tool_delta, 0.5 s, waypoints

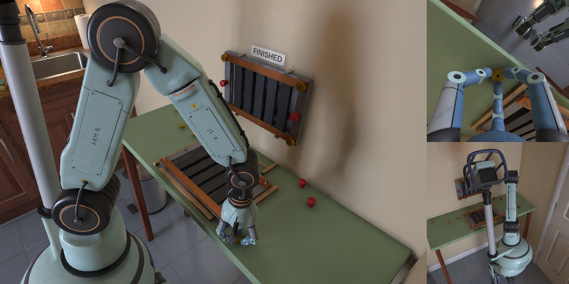R 58 653 443, 0 100 0, -72 0 70, 22, tips 0 -21 144, 16 9 144, -16 9 144. Base. Camera 677, -1 59 80, 100 2 0

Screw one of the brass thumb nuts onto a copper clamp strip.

R500500507500500500519t500492504i508505504m491505504 B500500500
